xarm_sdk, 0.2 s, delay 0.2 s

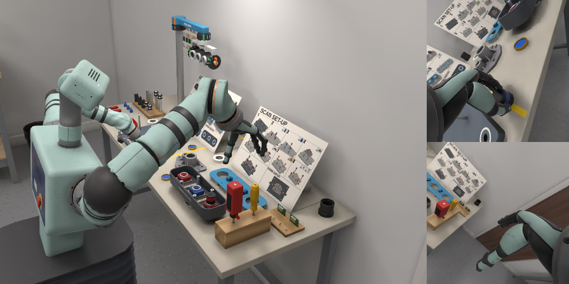R 391 -403 1264, 0 1 -100, 100 0 0, 81, tips 13 -10 103, 18 89 104, 3 90 105. L 438 434 828, -1 0 -100, -87 50 0, 33, tips 13 -15 104, 18 -61 105, 4 -62 105. Base. Camera -110 -1119 1746, 45 77 -46, 87 -50 1
right.set_servo_cartesian([390.6, -402.7, 1263.8, 179.9, -0.4, 90.0])
right.set_gripper_position(850)
right.move_thumb(12.7, -10.4, 103.3)
right.move_index(17.8, 89.0, 104.3)
right.move_middle(3.4, 89.6, 105.3)
left.set_servo_cartesian([438.0, 434.2, 827.9, 179.8, -0.3, -119.7])
left.set_gripper_position(353)
left.move_thumb(12.6, -15.5, 104.4)
left.move_index(17.8, -61.2, 105.0)
left.move_middle(3.5, -61.9, 105.1)
base.move(0.0, 0.0, 0.0)

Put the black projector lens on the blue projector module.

right.set_servo_cartesian([390.8, -402.5, 1263.8, 179.9, -0.5, 90.0])
right.move_thumb(12.6, -10.3, 103.3)
left.set_gripper_position(152)
left.move_thumb(13.7, -27.9, 102.6)
left.move_index(17.8, -54.2, 104.2)
left.move_middle(3.5, -56.0, 104.3)
base.move(0.1, 0.0, 0.0)
